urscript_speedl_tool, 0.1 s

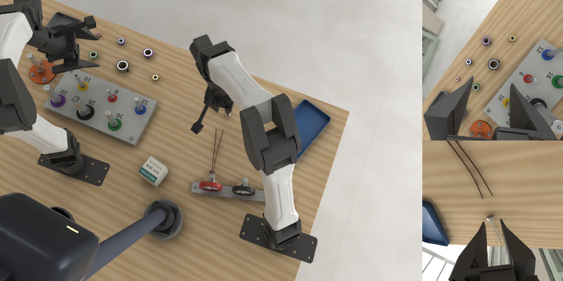R 41 933 442, 23 96 14, -92 16 36, 31. L -315 850 585, 41 88 24, 8 23 -97, 75. Camera 975, 1 94 35, 100 -1 0

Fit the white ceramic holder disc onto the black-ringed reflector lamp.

speedl(in_tool([-0.016, -0.016, 0.072, 0.13, -0.06, -0.10]), a=5) # right
rq_move(150) # right
speedl(in_tool([0.000, 0.000, 0.000, 0.00, 0.00, 0.00]), a=5) # left
rq_move(0) # left
